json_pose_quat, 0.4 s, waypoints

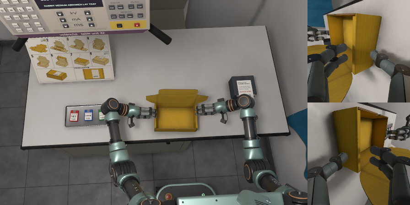R 540 -35 880, 0 82 -57, -1 57 82, 42, tips 0 -30 145, 12 29 146, -12 29 146. L 540 217 870, -5 -82 -57, 3 57 -82, 43, tips 0 31 145, 12 -30 146, -12 -29 146. Base. Camera 127 236 2234, 33 -2 -94, -5 -100 1
{"right": {"position": [0.540, -0.035, 0.880], "rotation": [0.003, -0.005, 0.886, 0.464], "gripper": 0.042, "thumb": [0.000, -0.030, 0.145], "index": [0.012, 0.029, 0.146], "middle": [-0.012, 0.029, 0.146]}, "left": {"position": [0.540, 0.217, 0.870], "rotation": [0.013, -0.024, -0.886, 0.462], "gripper": 0.043, "thumb": [0.000, 0.031, 0.145], "index": [0.012, -0.030, 0.146], "middle": [-0.012, -0.029, 0.146]}, "base": [0.000, 0.000, 0.000]}

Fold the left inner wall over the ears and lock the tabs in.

{"right": {"position": [0.541, -0.035, 0.880], "rotation": [0.002, -0.004, 0.886, 0.465]}, "left": {"position": [0.539, 0.220, 0.857], "rotation": [0.013, -0.024, -0.887, 0.461]}}
